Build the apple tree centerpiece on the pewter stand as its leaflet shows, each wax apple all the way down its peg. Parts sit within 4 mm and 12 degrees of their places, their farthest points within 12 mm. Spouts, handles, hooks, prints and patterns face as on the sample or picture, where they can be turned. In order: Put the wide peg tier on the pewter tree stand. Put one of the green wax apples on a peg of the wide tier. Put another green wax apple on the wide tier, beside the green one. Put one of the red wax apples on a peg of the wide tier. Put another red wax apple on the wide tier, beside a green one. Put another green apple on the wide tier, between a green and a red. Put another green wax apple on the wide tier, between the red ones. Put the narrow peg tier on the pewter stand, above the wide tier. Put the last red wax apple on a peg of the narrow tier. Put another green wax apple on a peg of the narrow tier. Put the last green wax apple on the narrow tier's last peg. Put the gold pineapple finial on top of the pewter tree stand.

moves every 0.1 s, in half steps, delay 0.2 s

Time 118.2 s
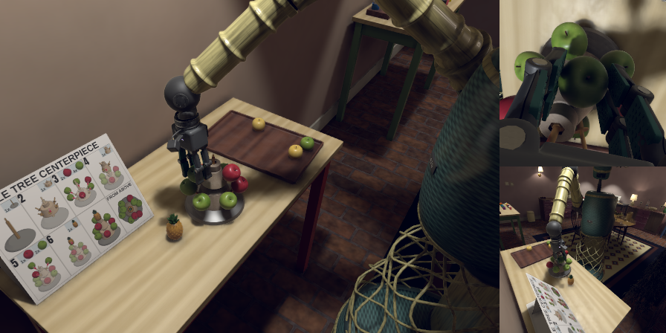C540 R472676451510599489429515569044e558543469

R501504502
R501502502
R501502502
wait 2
R500502500500500500500
hold
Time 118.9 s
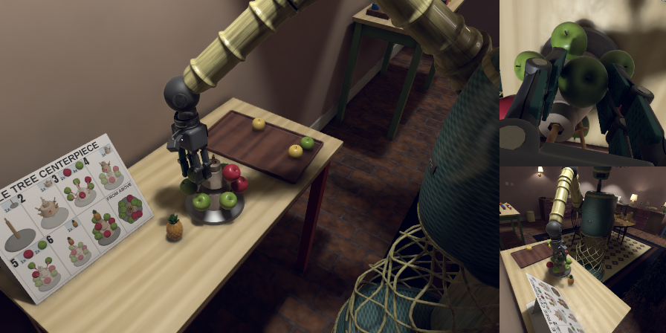C540 R471676451511599489429515569044e558543468

hold
hold
R500502500500500500512
hold
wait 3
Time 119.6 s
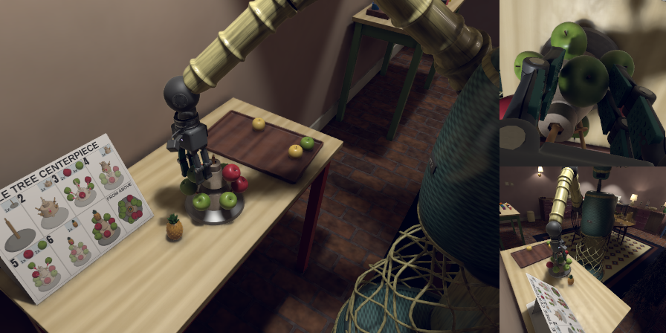C540 R471676451511599489429515569055e558543469

R500498500
R498488501
R496470501
R505456511500498500500
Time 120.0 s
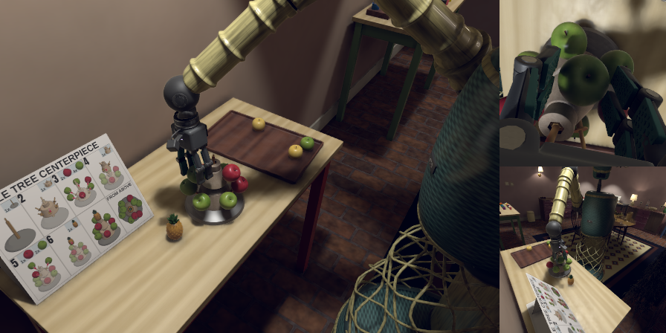C540 R471675451511599489429515569056e558543469

R532448533500496500500
R556450553499494502500
R572462565497492505500
R577478568495490505500e560438569
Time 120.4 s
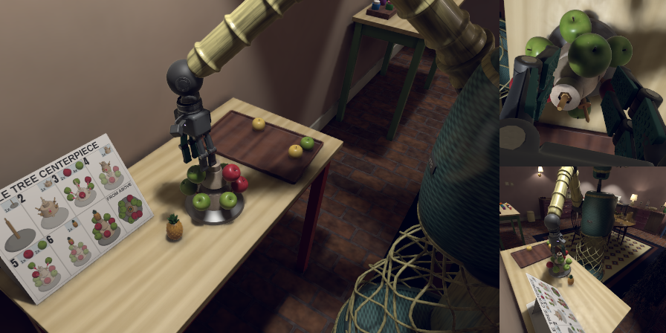C540 R475665456510599489428515567056e563537470

R579492570495488505500e558446575
R579500570495486505500e556454574
R581504569495486505500e556460574
R581508567495486505500e554466574
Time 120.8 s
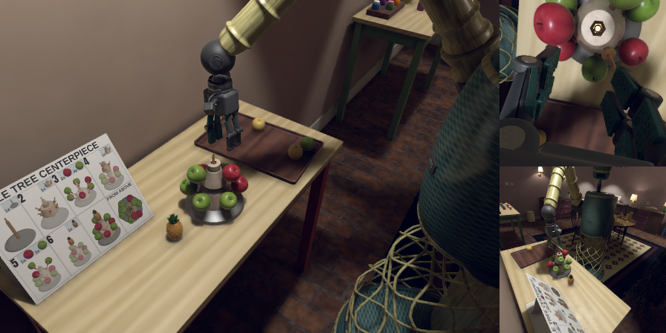C540 R492661471506599487422513561056e576524484

R579510570495486505500e554472576
R577514570495486505500e555476578
R579516568496486507500e555482580
R579516570498486507500e559484579
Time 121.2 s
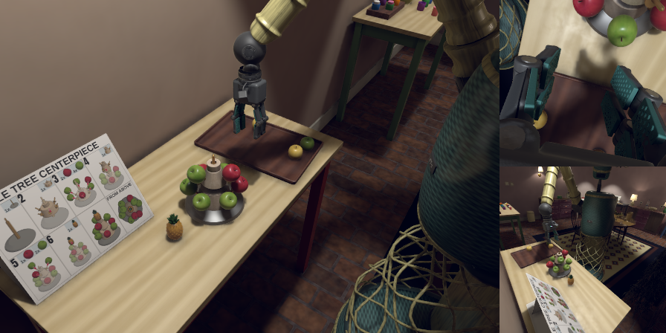C540 R510662486502599483415511552056e587517501

R579518568497488505500
R579522568495488505500
R576524566495486505500
R576526566495486505500
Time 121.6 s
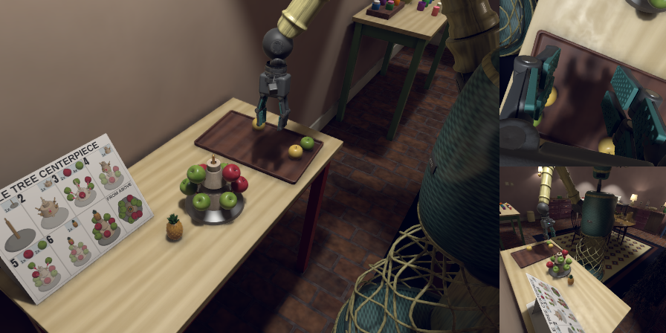C540 R527666502498598480410507543056e599514519

R576532566495486505500e561510581
R574538565498488507500e560518581
R571544561498488507500e555522578
R568552558497488505500e545528573
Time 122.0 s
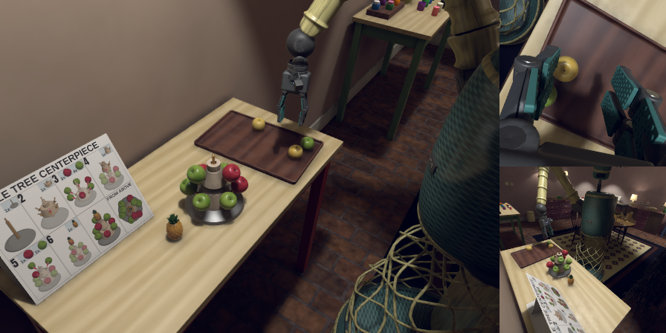C540 R545672517496597476405504532056e612516538

R562562553497490503500e530534562
R551566542499494502500e512536551
R531564523
R514550506500498500500
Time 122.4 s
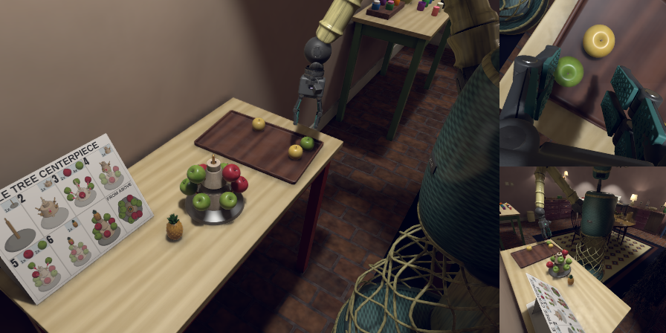C540 R559684529493596473403500525056e621524555

R502526499
R500508500502500499500
hold
R499500498
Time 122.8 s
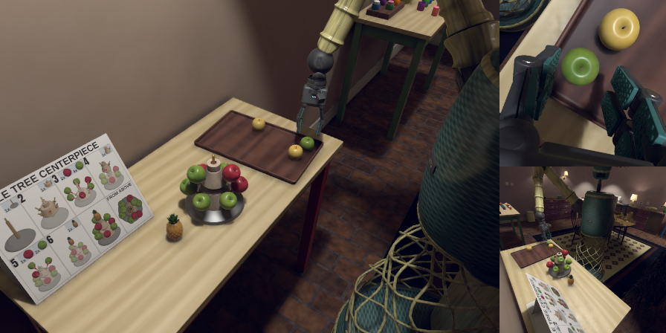C540 R562692531493596473403500524056e618530562

hold
hold
R499502498
hold
hold
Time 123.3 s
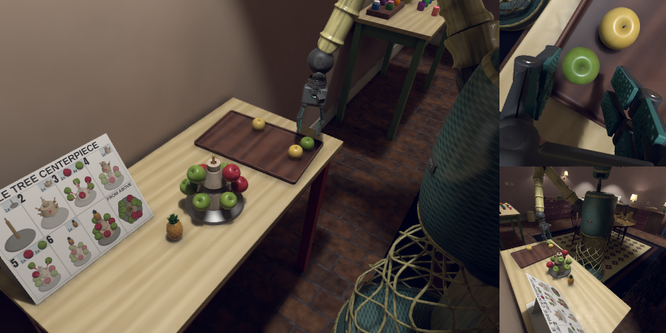C540 R562692531494596473403500524056e617530561

hold
R501518496500492500500
R500536494500482500500
R500548492500484500500
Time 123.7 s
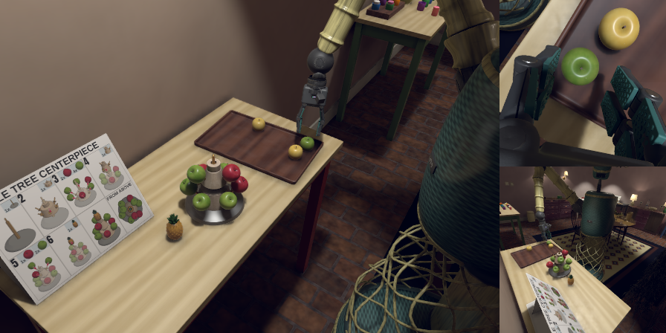C540 R562692531494596473403500524056e617530560

R499548490501488502500
R499540490501492502500
R499530490
R500518494
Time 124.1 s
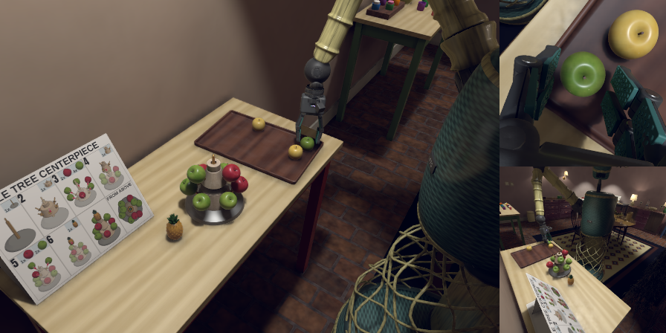C540 R562701529496596473401500513056e609536563

hold
hold
hold
hold
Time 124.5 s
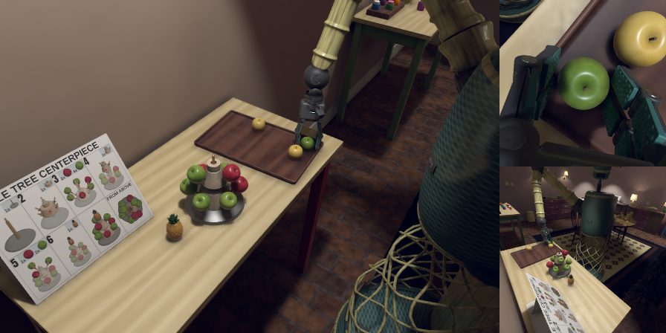C540 R562706528496596473401500511056e605539563

R499502498500500500480
hold
hold
hold
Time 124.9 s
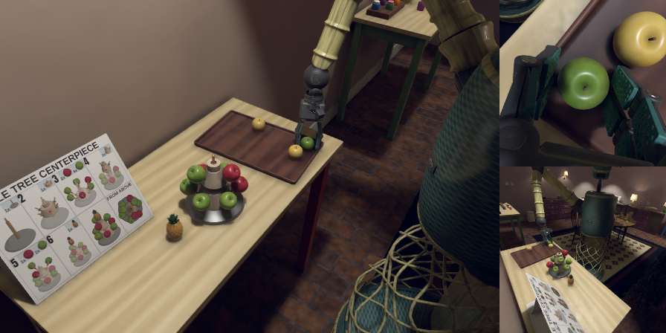C540 R562705528496596473401499512054e605539563

hold
R500500500
R500496500
R500476500
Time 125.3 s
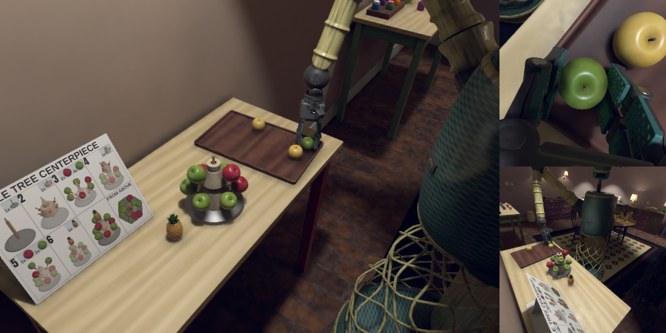C540 R562705528496596473401499511044e605539563

R495452497
R473432487496502499500e553462496
R449426474491502496500e549476505
R426436466484502496500
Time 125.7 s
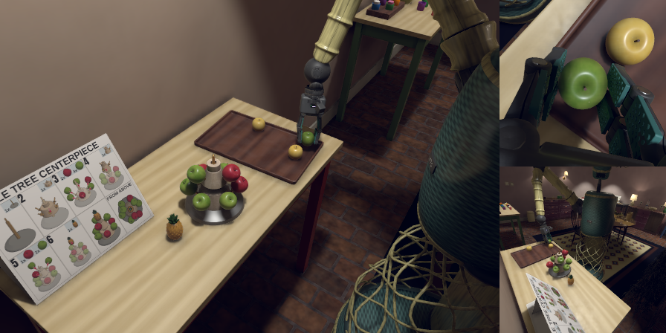C540 R561698528496596472401499512044e610535561

R413452462478504496500
R407460457474504497500
R407464455472504497500
R406466453472506497500e482558540
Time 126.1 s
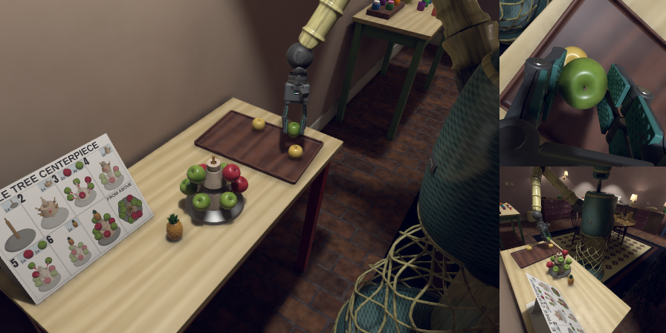C540 R544684520499592461401504514044e615535564

R406468451473506499500
R406470451473506499500
R405472449472506497500
R406474445474506497500
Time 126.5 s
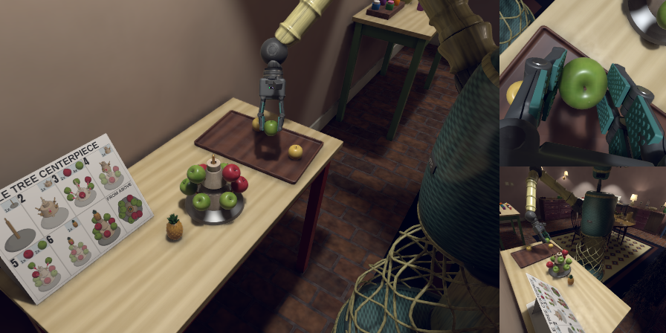C540 R524676510499582443402510516044e609546571

R406478443474506497500e447558504
R407482440472506497500
R409484442473506499500
R410488437477504498500
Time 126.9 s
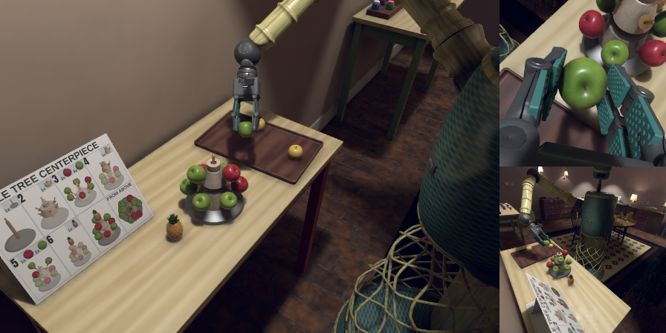C540 R503670498499570429403516517044e597558572

R417494433481504497500
R439508438487504499500
R463518450
R484516471
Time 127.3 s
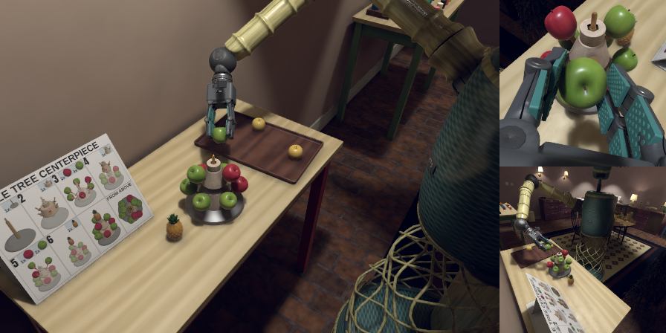C540 R485667485499558419404521516044e583569567

R497510490498502501500
hold
hold
R500502500
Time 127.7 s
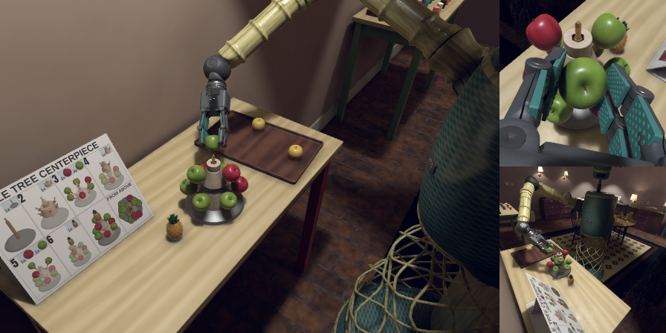C540 R482669480497557418404521517044e578573564

hold
hold
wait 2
R499512496
R498520492502500499500
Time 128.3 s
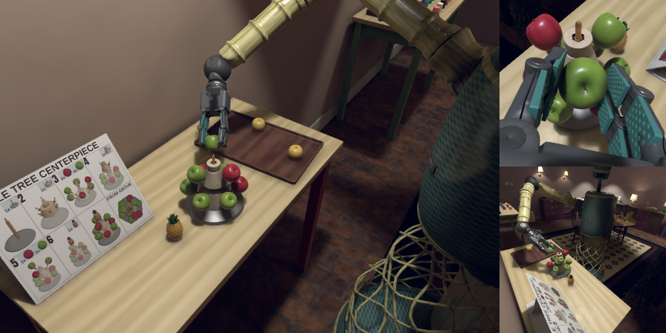C540 R482670480498557418404520517044e578573564

R499522488
R500520485e496508499
R502520483
R502520485
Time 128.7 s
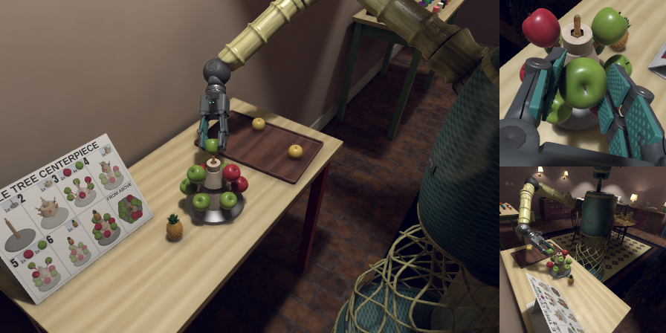C540 R481673478498557418404521517044e576574563

R502520485
R503518487
R502512491
hold
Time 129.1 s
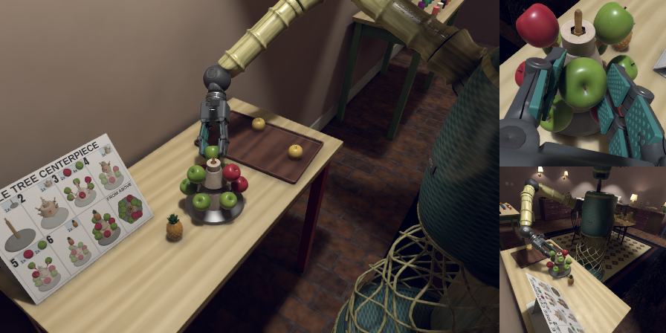C540 R482677475498557418404521517044e574577563

hold
R500512492
R499516490
hold
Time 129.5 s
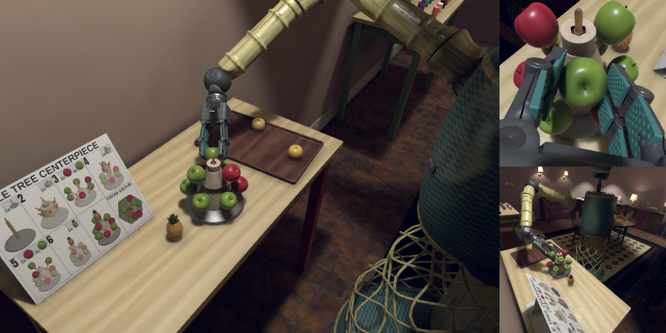C540 R482677475497557418404520517044e574577563

hold
R500510494
R499506498
R499504498
hold
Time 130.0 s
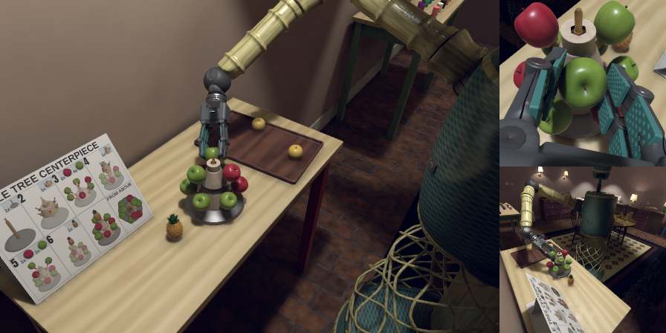C540 R482677475498557418404520517044e574578563

hold
R500502500500500500500
hold
hold
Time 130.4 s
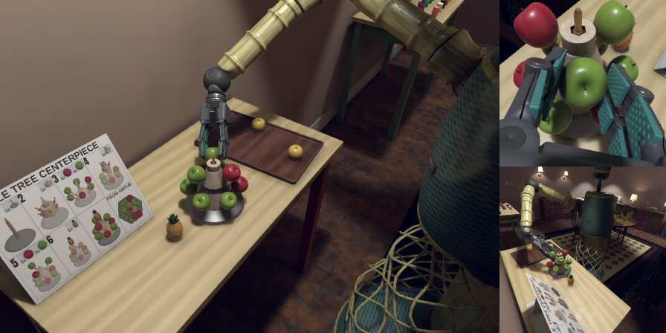C540 R481677475498557418404521517044e574577562

hold
R500502500500500500512
hold
hold
hold
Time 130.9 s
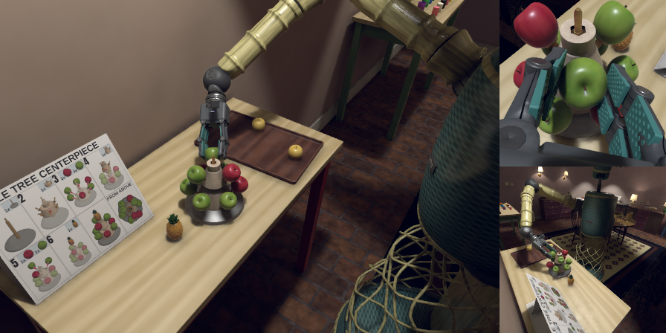C540 R481677475498557418404521517049e574577563

hold
R500500500
R500494506
R500478521501502502500
R498460523501508502500
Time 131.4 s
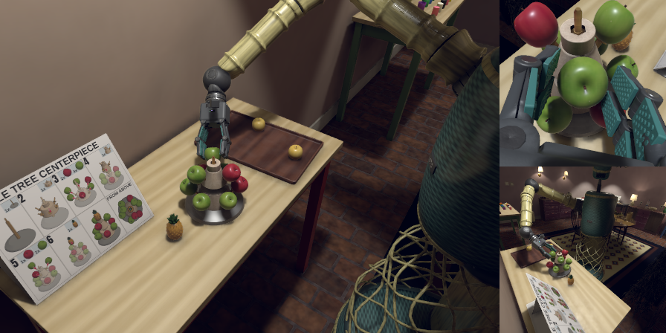C540 R481677475498557418404521517056e574577563

R495440504501520504500
R491436482502530508500
R490448472502536508500
R492462471502538506500
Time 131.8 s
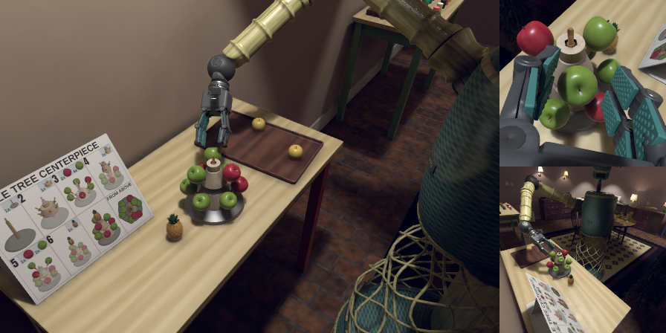C540 R480666478488557419406518527056e579571565

R492472469502538506500
R490476465502536508500
R489480459502538506500
R488486456501538504500
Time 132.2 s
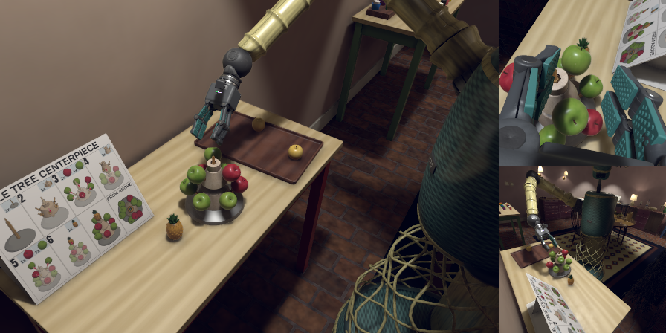C540 R478658471463557427416513553056e586562566

R489492453503538503500
R489496453504538501500
R489500451504538501500
R488506449504538499500e465474441
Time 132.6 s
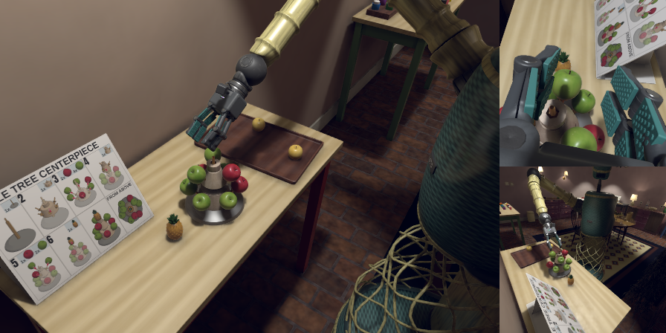C540 R475655462442557442435510575056e586557562

R488510449503538497500e461468426
R488512449503538497500e457464412
R490516449505538495500e456462400
R490518449504538493500e457462389
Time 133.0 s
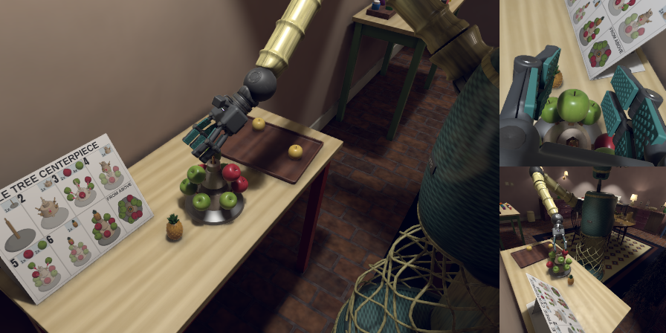C540 R473656451429560462459509591056e578553550

R488524449506536490500
R489528451505536488500
R489534453505536488500
R492538457505536486500
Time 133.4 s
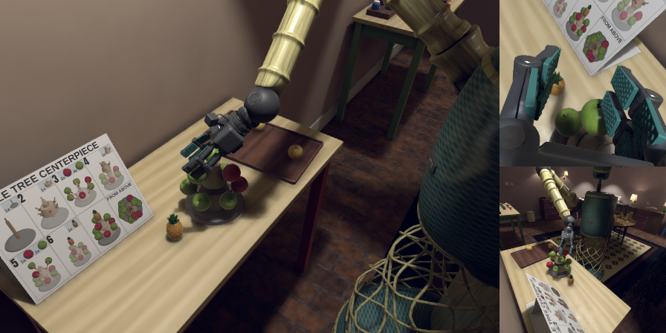C540 R470660440426566485486507599056e568546527

R491544461502534483500
R492548465501534481500
R493552469502532479500
R494556471502530479500
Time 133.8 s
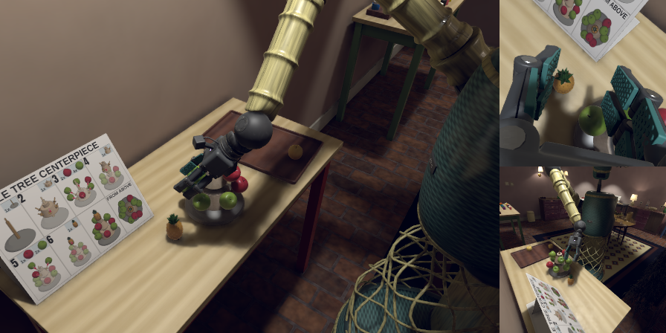C540 R468668431433574505514505599056e560545502

R494566471500530477500
R493572475499524480500
R490570486499514488500
R491554496501506496500
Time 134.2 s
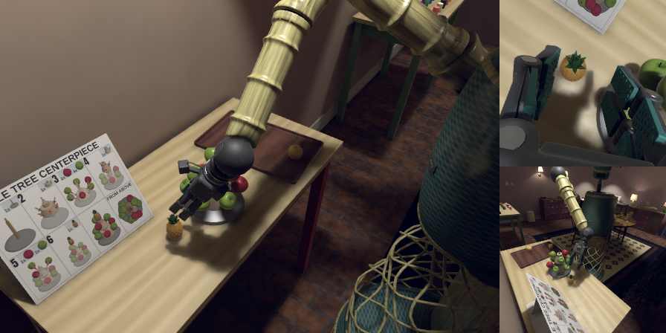C540 R467682424449584519537501593056e551554488

R496528499
hold
hold
hold
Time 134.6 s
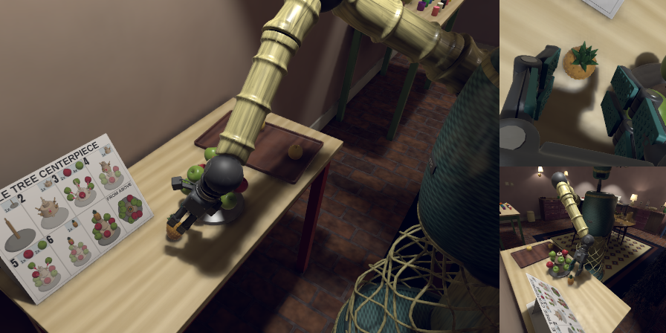C540 R465691423453586522541499591056e546563483

R492522502498500501500
R485544504
R477556506
R473556507
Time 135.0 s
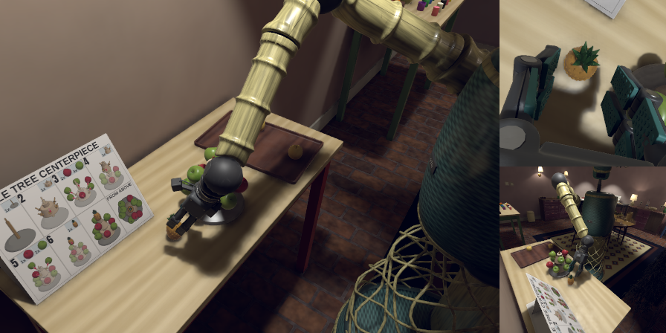C540 R464694423453586521541500591056e546564484

R477548508
R483536507
R489520505
hold
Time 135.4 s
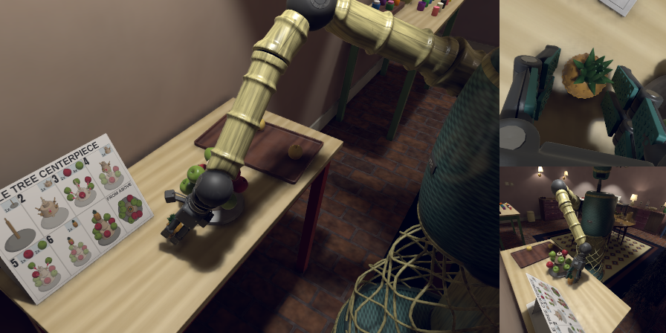C540 R459704425453586521541500591056e542574483

hold
hold
hold
hold
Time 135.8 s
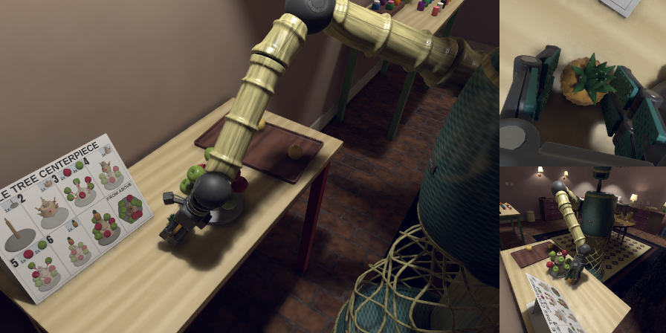C540 R458706425453586521541500591056e541576482

R502502499498500501481
hold
hold
R500502500
R500500500
